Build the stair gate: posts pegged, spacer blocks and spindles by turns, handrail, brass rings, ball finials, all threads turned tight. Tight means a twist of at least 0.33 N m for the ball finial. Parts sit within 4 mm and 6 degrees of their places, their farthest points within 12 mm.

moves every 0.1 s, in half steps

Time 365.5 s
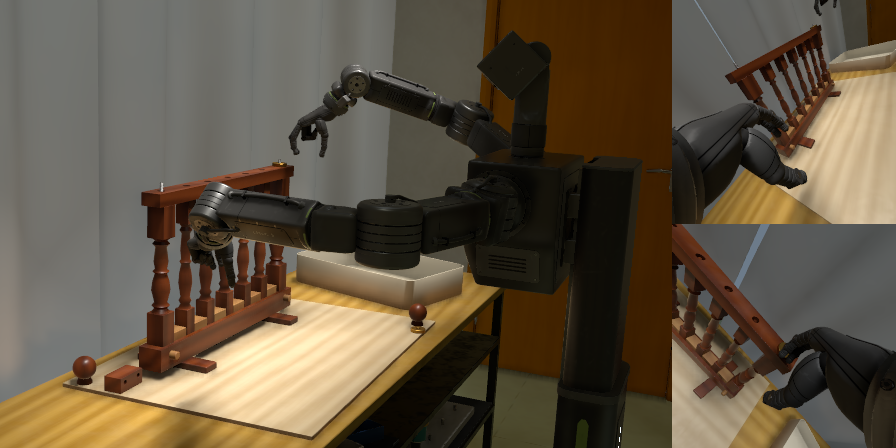C511 R488558782496600500402496520050t512508605i520570605m505570605r492534555l482533550e581536785 L456594627517592535548524416058t513496605i520426606m505426605r492466556l482467550e524560557

R616568507480474511500
R608584524476468511500
R602592535474464514500
R601596539474462514500
R599596540475462516500
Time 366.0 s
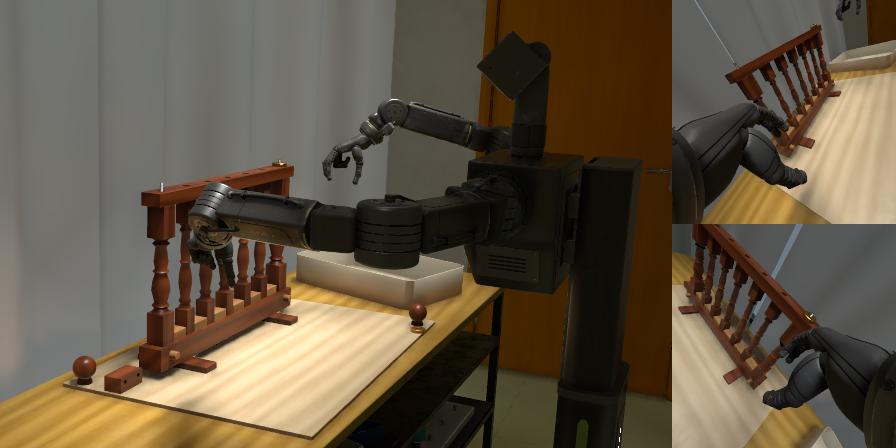C511 R508575786489598483401489499050t512508605i520570605m505570605r492534555l482533550e606551794 L456594627517592535548524416058t513496604i520426606m505426605r492466556l482467550e524560558

R595596541475462516500
R588590538477466515500
R579580534478470513500
R566566529482476512500
R552550521486480509500
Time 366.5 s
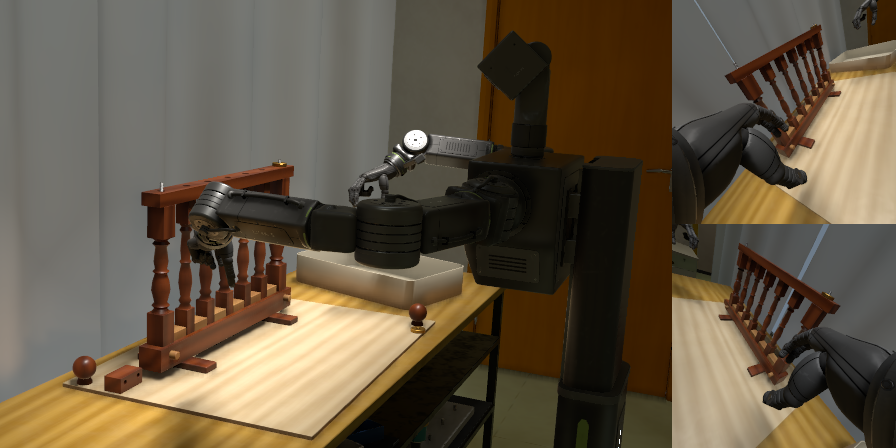C511 R523591792485593466405477480050t512508605i520570605m505570605r492534555l482533550e622560793 L456594628517592535548524416058t513496605i520426606m505426605r492466556l482467550e523560558

R534532513
hold
hold
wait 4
R500498498
hold
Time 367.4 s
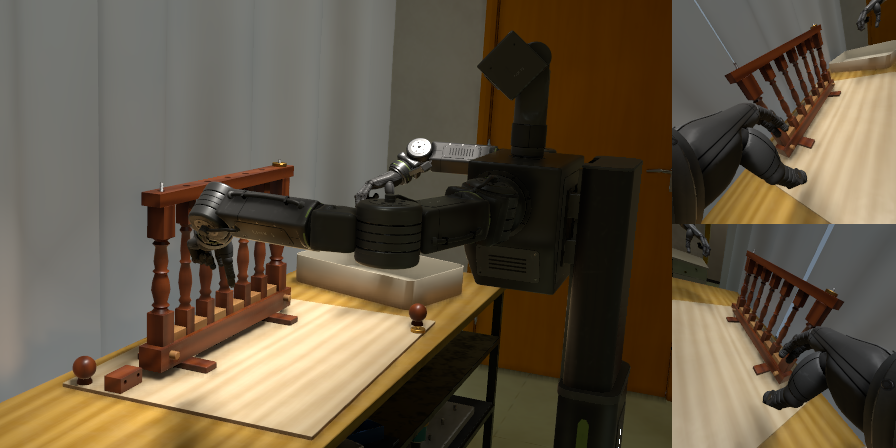C511 R526594793485592463406475477050t512508605i520570605m505570605r492534555l482533550e624561793 L456594628517592535548524416058t513496604i520426606m505426605r492466556l482467550e523560558

hold
hold
hold
B500499496
B501494484
B502488467
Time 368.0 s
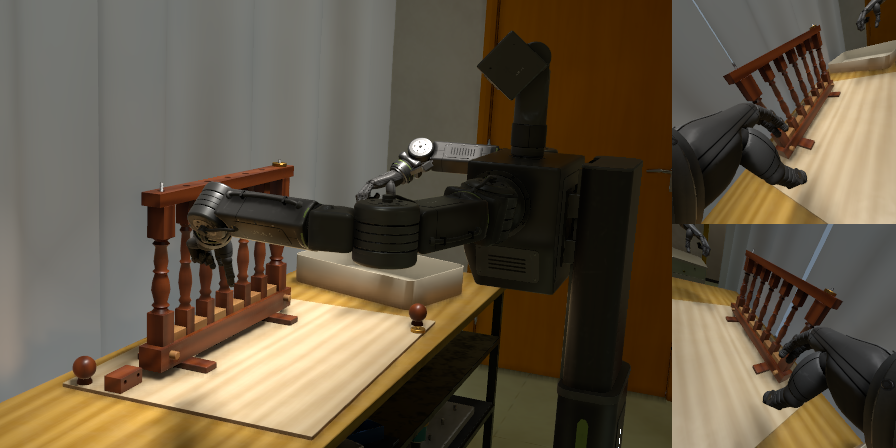C511 R528594795485592464405476478050t512508605i520570605m505570605r492534555l482533550e626561794 L455595630517592535547524415058t513496605i520426606m505426605r492466556l482467550e522560560

R503502505 B503482450
B503477439
B503474433
B503475432
B503477436
